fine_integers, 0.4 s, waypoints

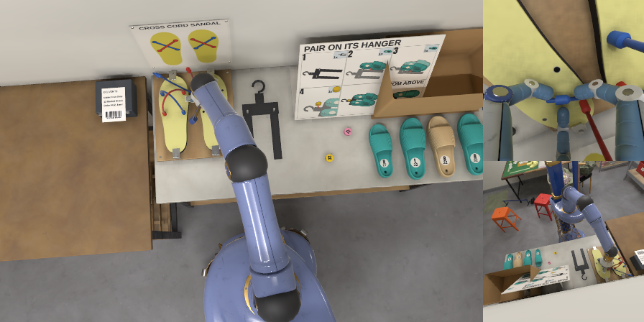R 696 -32 794, 17 -2 -98, 96 22 17, 32, tips 0 -23 131, 21 12 133, -21 12 133. Base. Camera 230 20 2160, 16 -6 -98, -37 -93 -1
69603,-3199,79431,18654,23393,1452,3164,0,-2340,13148,2067,1229,13276,-2098,1167,13264,0,0,0

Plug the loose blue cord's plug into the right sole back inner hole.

69653,-3173,79077,18646,23372,1482,880,0,-1225,13251,1030,607,13278,-1062,602,13265,8,4,3
